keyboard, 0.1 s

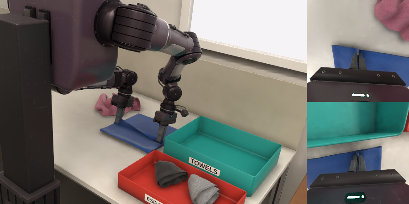R 86 699 1255, -16 96 -21, -58 -27 -77, 4. L -107 699 1401, -16 96 -21, 59 26 77, 3. Base. Camera 1551, 3 39 92, 100 -8 0

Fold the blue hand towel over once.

R> x2 L> x3
